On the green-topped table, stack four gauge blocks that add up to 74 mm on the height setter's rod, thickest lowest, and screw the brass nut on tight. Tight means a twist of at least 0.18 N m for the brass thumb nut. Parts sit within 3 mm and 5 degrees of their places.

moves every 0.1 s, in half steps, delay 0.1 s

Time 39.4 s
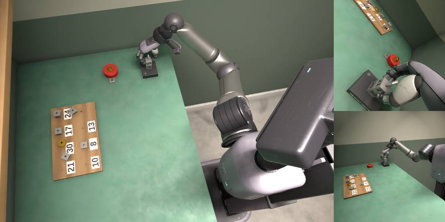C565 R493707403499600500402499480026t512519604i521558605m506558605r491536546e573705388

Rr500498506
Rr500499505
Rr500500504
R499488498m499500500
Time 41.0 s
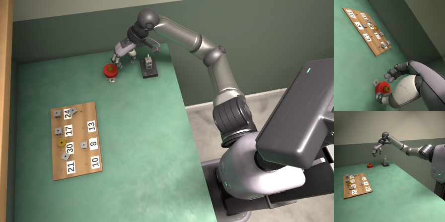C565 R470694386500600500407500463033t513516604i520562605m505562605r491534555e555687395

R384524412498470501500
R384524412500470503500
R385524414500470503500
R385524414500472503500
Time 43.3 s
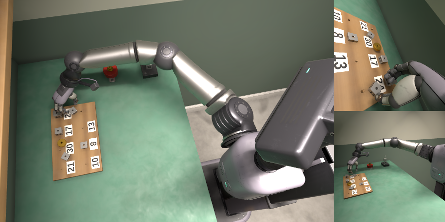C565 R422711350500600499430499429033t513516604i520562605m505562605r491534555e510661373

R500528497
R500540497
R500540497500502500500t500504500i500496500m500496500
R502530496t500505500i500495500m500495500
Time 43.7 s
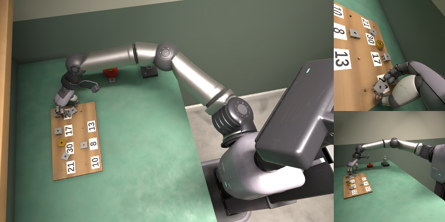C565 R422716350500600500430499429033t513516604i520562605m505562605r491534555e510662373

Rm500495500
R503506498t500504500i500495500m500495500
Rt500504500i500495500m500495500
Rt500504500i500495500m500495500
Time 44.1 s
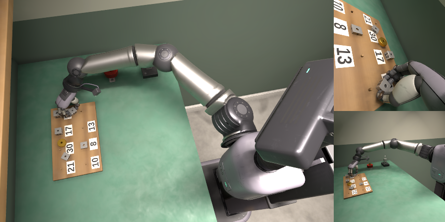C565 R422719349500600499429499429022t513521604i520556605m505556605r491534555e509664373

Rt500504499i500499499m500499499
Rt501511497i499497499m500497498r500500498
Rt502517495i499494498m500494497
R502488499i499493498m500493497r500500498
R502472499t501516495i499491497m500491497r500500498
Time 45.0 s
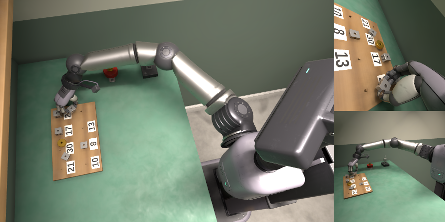C565 R422713350500600499429499429019t513523604i520554605m505555605r491534551e510661373

R576440555500518500500r500500498
R595448566500522500500
R604458572500524500500
R608464574499526498500r500501498
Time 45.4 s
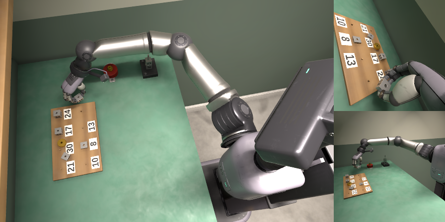C565 R432703358500600500423499436019t513523604i520555605m506555605r492534549e522661383

R608468574499526498500
R608470577499526498500
R608470577500526497500
R609470578500526497500r500501499
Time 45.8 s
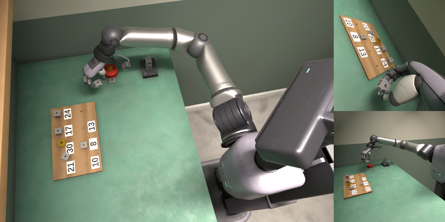C565 R450698371499600499415499447019t513523604i520555605m506555605r491535547e540673393

R610470580500528497500
R610470580500528497500
R610470580500528497500
R609470578500526497500
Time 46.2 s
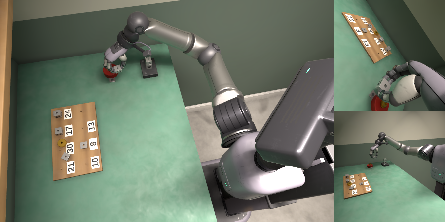C565 R467693384500600499408499461019t513523604i520555605m506555605r491536546e551688394

R605474574499522498500e552536493
R596480568499518498500e551524494
R579488556502512499500e545514496
R558498541
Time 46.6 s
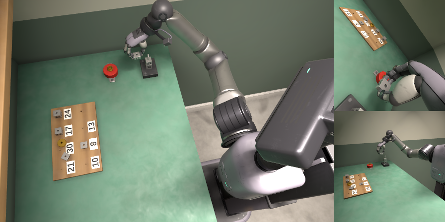C565 R484689396499600498403499474019t513523604i520555605m506555605r491536546e560695393

R536504525
R520504513
R508502504
hold
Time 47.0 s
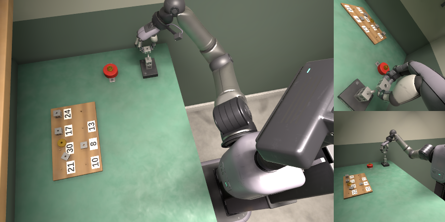C565 R492689402500600499403499477019t513523604i520555605m506555605r491536546e564697392

hold
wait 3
R496498495
hold
hold
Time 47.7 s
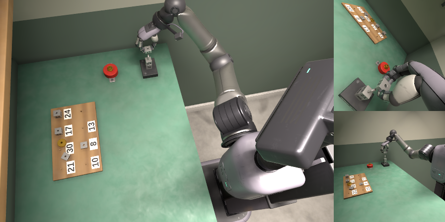C565 R492689402500600499403500477019t513523604i520555605m506555605r491536546e564697392

hold
hold
R502510499501500502500
R502520499504500502500
R502528499
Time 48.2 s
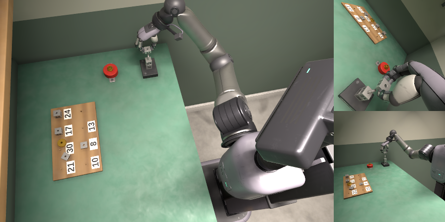C565 R492690402500600499403499477019t513523604i520555605m506555605r491536546e564697392

R502528499
R502528499
R500530497
R500536497
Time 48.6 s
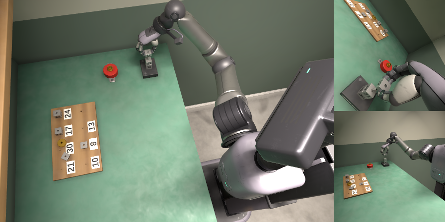C565 R493695402499600500403499477019t513523604i520555605m506555605r491536546e567699391

R500538497
R499528498
R499514498
hold
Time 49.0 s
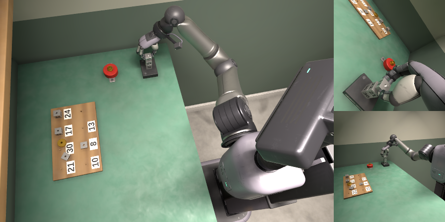C565 R493700402499600500403499477019t513523604i520555605m506555605r491536546e570702390

hold
hold
R500508497t502512497i499494499m499494498
R500516497t500504499i500498499m500498499
R500516497t500499500i500501500m500501500
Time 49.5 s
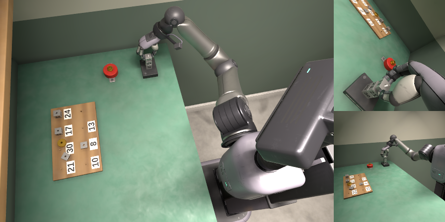C565 R493701402499600500403499477019t513523604i520555605m505555605r491536546e570702390

R499510498t500498500i500502500m500502500
Rt500497500i500503500m500503500
Rt500496500i500504500m500504500
Rt500495500i500505500m500505500r500499504
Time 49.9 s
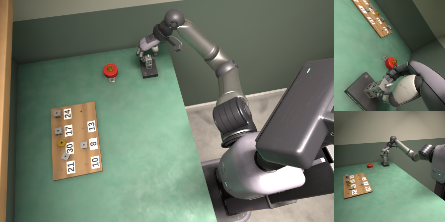C565 R493703402499600500403499477024t513520604i520557605m505557605r491536546e571703389

Rt500497500
Rr500499504
Rr500499505
R500488497e492502499
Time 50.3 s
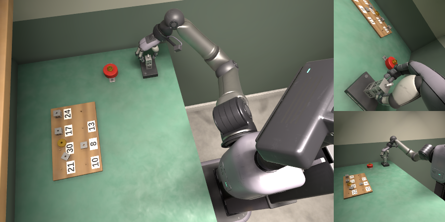C565 R493703402499600500403499477032t513516604i520562605m505562605r492535550e571703389

R500468497r500499504
R496450491
R488438484
R472442463500494500500
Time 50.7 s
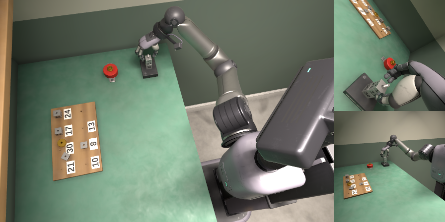C565 R493700402499600500403499477033t513516604i520562605m505562605r492534555e569702390

R455456436500488500500
R436476411500478500500
R424494392500472500500
R416506385500466500500
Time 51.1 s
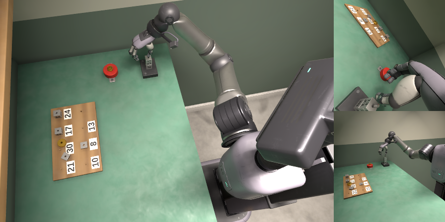C565 R486692394499600500404499471033t513516604i520562605m505562605r492534555e563696392

R416514381500464500500
R414516379500462500500
R414518379500462500500
R414518379500462500500
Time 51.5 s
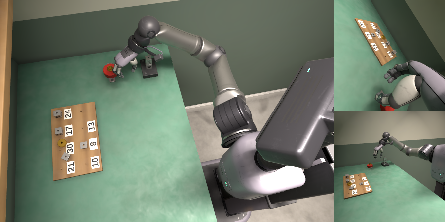C565 R473693375499600501412500453033t513516604i520562605m505562605r492534555e555688395

R414518379498462501500
R414518379498462501500
R413518380498462501500
R413518380498462501500
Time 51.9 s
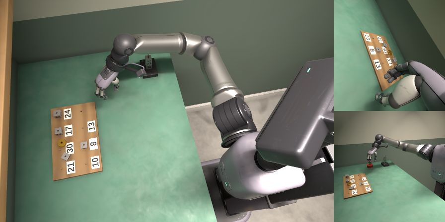C565 R459696355500600500424500435033t513516604i520562605m505562605r492534555e542675394

R413518380500462500500
R413518380500462500500
R413516380500462503500
R414518379500462503500
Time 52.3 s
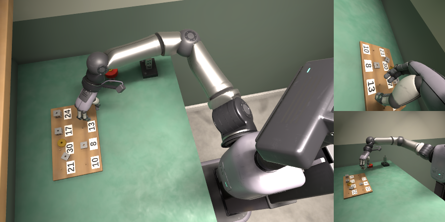C565 R445699336501600500440501420033t513516604i520562605m505562605r492534555e524659384

R414520379498462501500
R420528383498466501500
R426538391498472501500
R441544412498480501500
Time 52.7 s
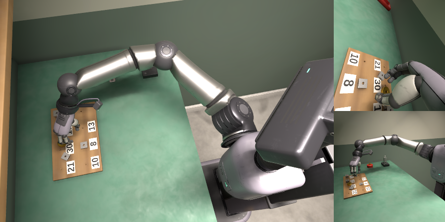C565 R430703317501600500458501409033t513516604i520562605m505562605r492534555e506655366

R462546439
R479538466
hold
hold
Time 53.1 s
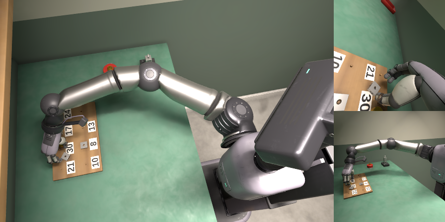C565 R422710305501600500466500406033t513516604i520562605m505562605r492534555e497660352

hold
hold
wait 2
R504498499
R506498501
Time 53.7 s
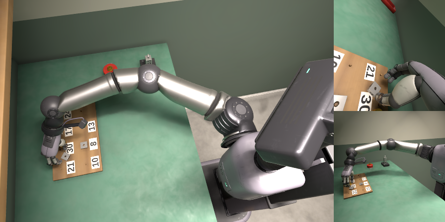C565 R422712305500600500466500406033t513516604i520562605m505562605r492534555e497661351

hold
hold
hold
hold
R503512498500502500500
